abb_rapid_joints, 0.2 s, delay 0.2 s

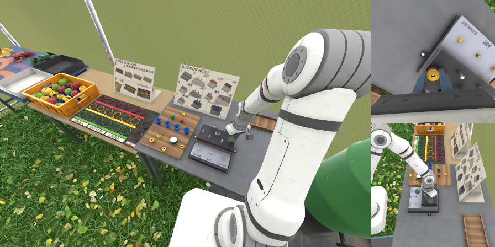R joints -6 24 126 0 30 -28, 472 46 105, 0 0 -100, -56 83 0, 27. Torso joints 530. Base. Camera -3 173 737, 62 19 -76, 29 -96 0
MoveAbsJ [-6.4,23.9,126.1,0.3,29.8,-27.9], vmax, fine, tool0;
g_MoveTo 27.0;
Set_torso [530.0];
Set_base [0.0,0.0,0.0];

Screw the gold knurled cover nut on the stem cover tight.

MoveAbsJ [-6.4,24.0,126.0,0.1,29.9,22.3], vmax, fine, tool0;
g_MoveTo 0.0;
